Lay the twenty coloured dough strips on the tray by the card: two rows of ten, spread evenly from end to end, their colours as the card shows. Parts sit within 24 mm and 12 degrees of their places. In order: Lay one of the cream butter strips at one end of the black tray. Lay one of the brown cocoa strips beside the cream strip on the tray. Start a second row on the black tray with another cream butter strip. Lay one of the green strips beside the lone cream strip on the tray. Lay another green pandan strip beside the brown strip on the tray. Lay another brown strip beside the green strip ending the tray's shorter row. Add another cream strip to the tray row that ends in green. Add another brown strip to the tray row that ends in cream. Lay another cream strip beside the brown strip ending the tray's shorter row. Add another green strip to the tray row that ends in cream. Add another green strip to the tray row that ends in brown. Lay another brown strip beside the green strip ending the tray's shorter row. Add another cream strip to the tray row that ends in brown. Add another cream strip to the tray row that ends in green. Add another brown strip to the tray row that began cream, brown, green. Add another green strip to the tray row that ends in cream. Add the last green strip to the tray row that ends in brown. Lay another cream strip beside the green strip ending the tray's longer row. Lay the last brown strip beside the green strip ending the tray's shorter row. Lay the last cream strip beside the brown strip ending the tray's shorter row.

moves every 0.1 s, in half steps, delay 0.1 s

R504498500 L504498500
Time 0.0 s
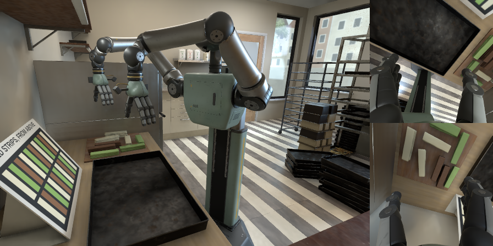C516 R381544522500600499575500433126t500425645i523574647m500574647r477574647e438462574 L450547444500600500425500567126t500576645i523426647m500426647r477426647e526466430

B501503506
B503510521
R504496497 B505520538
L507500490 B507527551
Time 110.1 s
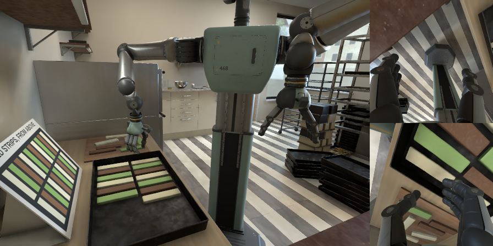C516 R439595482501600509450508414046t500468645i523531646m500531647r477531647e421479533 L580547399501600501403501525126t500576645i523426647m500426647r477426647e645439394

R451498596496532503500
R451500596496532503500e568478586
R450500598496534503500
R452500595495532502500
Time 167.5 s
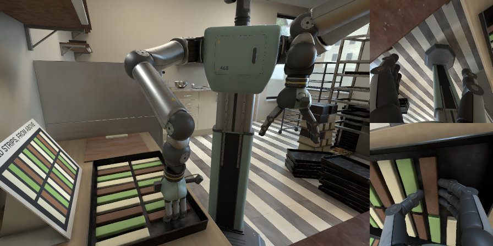C516 R488609385491598520539522410031t500474645i523523647m500523646r477523646e461496421 L580547399501600501403500525126t500576645i523426647m500426647r477426647e644438394

R500472504t500493500i500508500m500507500r500507500
R489458521498500499500
R475446545e440458530
R458450570499502497500m500502500r500502500e429444538
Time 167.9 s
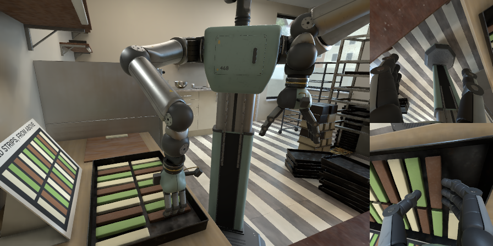C516 R486600389491598518539520410044t500468645i523530647m500530647r477530647e453491424 L580547399501600501403500525126t500576645i523426647m500426647r477426647e644438394

R449466588499502497500e421452554
R447482596m500501500e423472564
R447492596498500499500e424490574
R449496593496500498500e426500584
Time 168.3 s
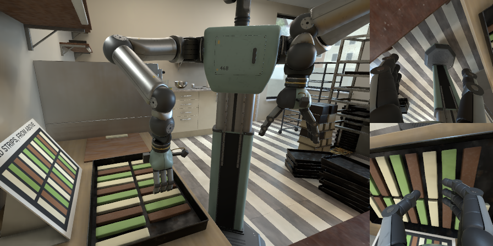C516 R476596406493598517538519410045t500468645i523531647m500530647r477530647e440484434 L580547399501600501403500525126t500576645i523426647m500426647r477426647e645438394

R447498596
R444498597498502499500
R446498594
R448498595498500499500
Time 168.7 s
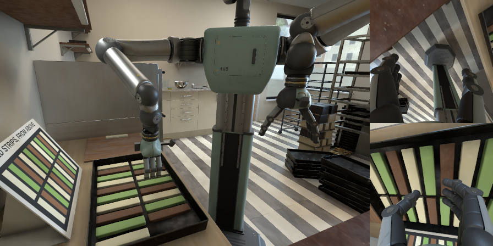C516 R463596427494599515538516409046t500468645i523531647m500531647r477531647e424483454 L580547399501600501403500525126t500576645i523426647m500426647r477426647e645439394

R446498594496500498500
R446498594
R448498595498500499500
R449498593498500499500
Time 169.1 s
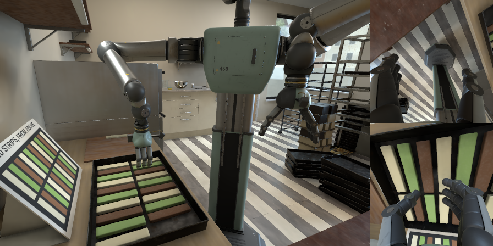C516 R450595449495599512538513409046t500468645i523531647m500531647r477531647e414483487 L580547399501600501403500525126t500576645i523426647m500426647r477426647e645439394

R448498595498502499500
R448500595498502499500
R449500593498500499500e522494634
R447498592496500500500e533484629
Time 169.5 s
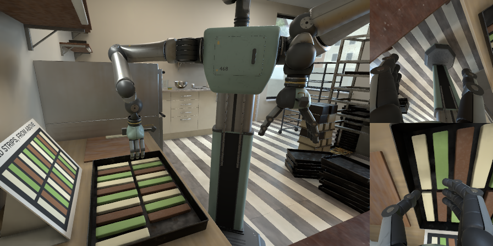C516 R438596470496599511538511408046t500468645i523531647m500531647r477531647e416483518 L580547399501600501403501525126t500576645i523426647m500426647r477426647e645439394

R446498594e544484621
R445498595498500499500
R448498590496500498500
R448498593497500501500
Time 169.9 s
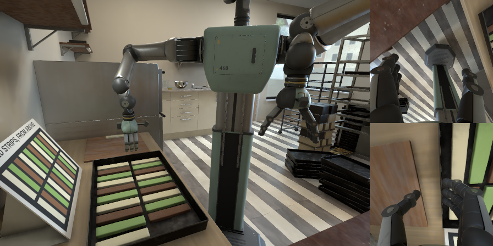C516 R427596488497600509538509408046t500468645i523531647m500531647r477531647e424480539 L580547399501600501403501525126t500576645i523426647m500426647r477426647e644438394

R446498594497500501500
R447498592496500500500e550484561
R446498594e549488554
R446498594498502499500e540488540
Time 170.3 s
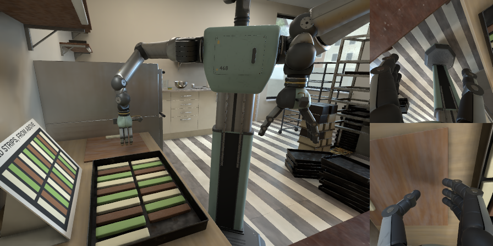C516 R415596509498600506537507408046t500468645i523531647m500531647r477531647e436475555 L580547399501600501403501525126t500576645i523426647m500426647r477426647e644439394

R446498594498502499500e532486530
R449500593497500501500e525488522
R447498592497500501500e520492517
R445498595498500499500
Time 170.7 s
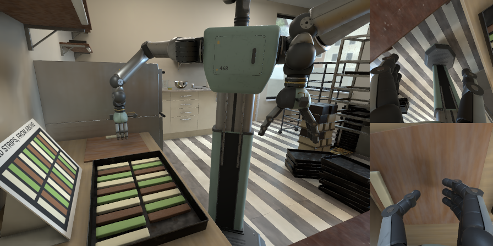C516 R402596529498600504537505407046t500468645i523531647m500531647r477531647e444473562 L580547399501600501403501525126t500576645i523426647m500426647r477426647e644439394

R448500595498500499500
R446502594497500501500
R446506594497500501500e490516493
R452516586498500499500e485532490
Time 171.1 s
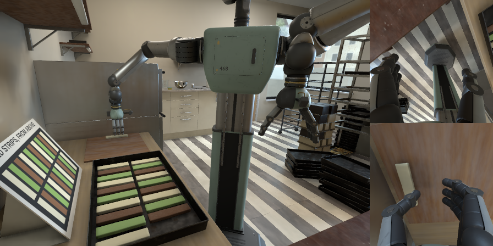C516 R390596549499600502537502407046t500468645i523531647m500531647r477531647e444472563 L580547399501600501403501525126t500576645i523426647m500426647r477426647e645439394

R461528572498502499500e477540484
R474532547e482538482
R488526523499500502500e489528490
R498516508
